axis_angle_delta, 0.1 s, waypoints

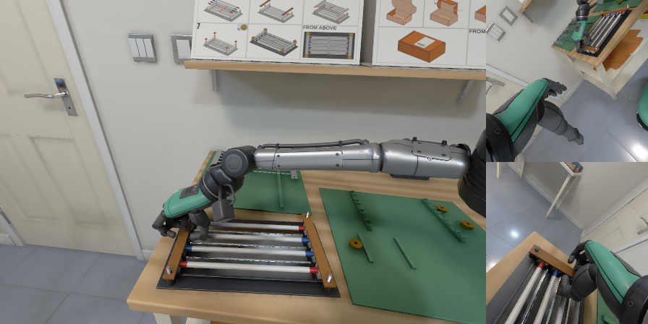R 521 76 847, 0 8 -100, 14 99 8, 16, tips 17 25 106, 17 69 108, 7 44 71, -10 40 63, -22 40 56. L 304 386 1011, 0 1 -100, -86 50 1, 96, tips 15 12 123, 21 -106 124, 4 -106 125, -13 -107 122, -28 -104 102. Base. Head -6 14. Camera 215 -10 1202, 87 -10 -49, -10 -99 3

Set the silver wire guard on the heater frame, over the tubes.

right position: 0.0 0.1 0.0; thumb: -0.1 0.0 0.0; index: 0.0 0.0 0.0; middle: 0.0 -0.1 0.3; ring: 0.0 0.0 0.2; little: 0.0 -0.1 0.3
left position: 0.0 0.0 0.0; rotation: 0.50 -0.86 0.08 0.4
base: -0.1 0.0 0.0
head: 0.3 -0.2
